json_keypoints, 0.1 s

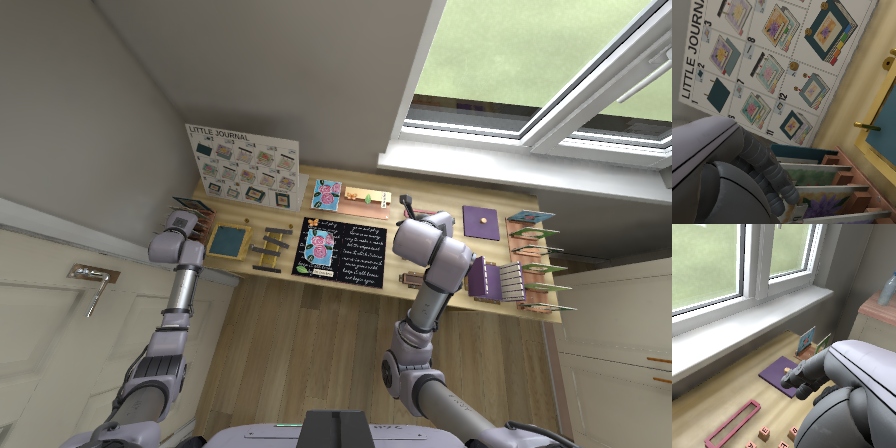R 455 -232 1152, 42 8 -90, 18 -98 0, 96, tips 15 -12 123, 26 105 124, 5 106 125, -16 106 122, -40 102 103. L 506 551 948, 15 56 -82, -98 22 -3, 14, tips 15 -32 125, 22 -62 126, 5 -61 125, -11 -40 66, -27 -38 60. Base. Camera 216 0 1722, 37 0 -93, 1 -100 0
{"right": {"points": [404.6, -241.6, 1260.1, 444.6, -175.1, 1151.8, 465.6, -289.1, 1151.6], "thumb": [15.0, -12.0, 123.1], "index": [25.9, 105.4, 124.4], "middle": [5.0, 106.3, 125.3], "ring": [-16.1, 106.2, 121.7], "little": [-39.7, 102.0, 103.2]}, "left": {"points": [488.1, 484.4, 1045.5, 489.1, 555.1, 947.0, 522.6, 547.7, 948.0], "thumb": [15.1, -32.0, 124.7], "index": [21.7, -61.7, 125.6], "middle": [5.0, -61.0, 125.4], "ring": [-11.3, -40.1, 65.8], "little": [-27.1, -37.9, 59.7]}, "base": [0.0, 0.0, 0.000]}

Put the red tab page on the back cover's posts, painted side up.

{"right": {"points": [404.7, -241.5, 1260.2, 444.7, -175.0, 1151.8, 465.7, -289.1, 1151.7]}, "left": {"points": [491.0, 496.4, 1027.5, 492.1, 567.1, 929.0, 525.4, 559.7, 930.0], "thumb": [15.2, -32.0, 124.7], "index": [21.8, -61.4, 125.9], "middle": [5.0, -61.1, 125.5], "ring": [-11.3, -40.8, 66.2], "little": [-26.9, -38.0, 59.7]}, "base": [0.1, 0.1, 0.000]}
